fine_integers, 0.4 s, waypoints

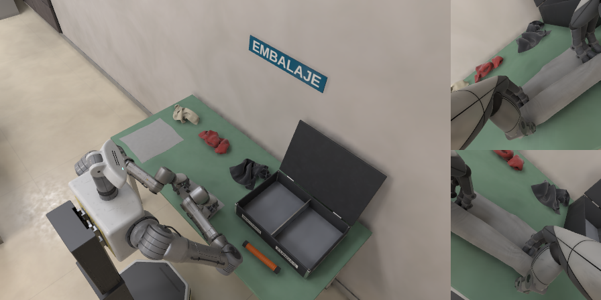R 473 -47 35, -28 -1 -96, 96 5 -28, 56, tips 13 15 134, 25 87 135, 7 87 135, -12 87 131. L 466 145 32, -9 0 -100, -100 -4 9, 33, tips 14 -24 135, 25 -72 136, 7 -73 137, -11 -64 132. Base. Camera -128 -791 1603, 47 47 -75, 73 -69 2
47269,-4705,3509,-20212,-21232,2990,5601,1271,1465,13376,2476,8656,13549,656,8716,13532,-1163,8710,13136,46629,14542,3189,22195,-21305,-974,3252,1412,-2379,13461,2506,-7187,13599,653,-7316,13657,-1132,-6413,13158,0,0,0

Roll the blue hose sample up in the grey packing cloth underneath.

47437,-4697,3334,-21017,-22068,1475,5646,1269,1466,13376,2456,8610,13556,682,8760,13525,-1159,8727,13138,46979,14593,3407,21215,-20377,-2613,1790,1706,-5045,12762,2330,-5753,13190,636,-6337,13307,-1134,-6405,13160,-10,-1,0
